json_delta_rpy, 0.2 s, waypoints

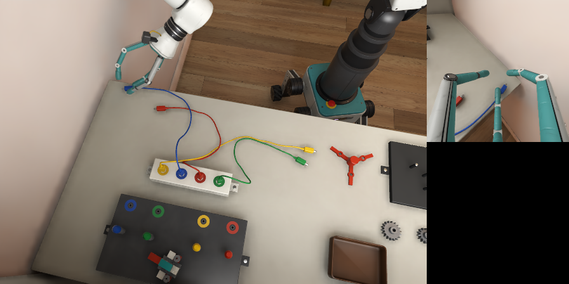R 188 -863 847, 30 -74 -60, -95 -21 -21, 48, tips 0 -30 199, 27 15 200, -26 15 199. Base. Camera 690 -656 1556, -38 3 -93, 11 99 -1

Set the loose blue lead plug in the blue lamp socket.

{"arm": {"position": {"x": -14.6, "y": -5.6, "z": -17.2}, "rotation": {"roll": -5.2, "pitch": 16.2, "yaw": 4.8}, "thumb": {"thumb_x": 0.0, "thumb_y": 0.7, "thumb_z": 0.2}, "index": {"index_x": -0.3, "index_y": -0.1, "index_z": -0.1}, "middle": {"middle_x": -0.6, "middle_y": 0.3, "middle_z": -0.1}}, "base": {"forward": -0.1, "left": -0.2, "turn_left": 0.0}}
